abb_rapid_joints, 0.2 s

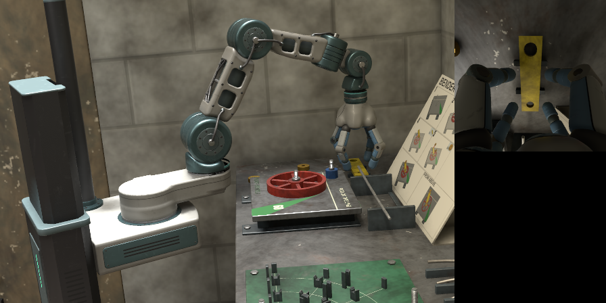R joints 2 9 22 93 0 65 60, 624 -83 42, -1 0 -100, 33 -94 0, 72, tips 0 -46 158, 46 0 157, 0 45 158, -45 0 157. Torso joints 515. Base. Camera -379 -1489 572, 39 88 -27, 90 -43 -9
MoveAbsJ [1.7,9.2,22.3,93.4,0.4,64.5,59.6], vmax, fine, tool0;
g_MoveTo 72.3;
Set_thumb [0.0,-45.9,157.7];
Set_index [45.7,0.0,157.5];
Set_middle [0.0,45.4,157.6];
Set_ring [-45.3,0.0,157.2];
Set_torso [515.3];
Set_base [0.0,0.0,0.0];

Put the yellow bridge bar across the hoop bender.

MoveAbsJ [1.7,9.3,23.3,94.9,0.4,62.0,59.5], vmax, fine, tool0;
g_MoveTo 72.0;
Set_thumb [0.0,-45.3,157.7];
Set_index [45.1,0.0,157.4];
Set_middle [0.0,45.2,157.5];
Set_ring [-45.2,0.0,157.2];
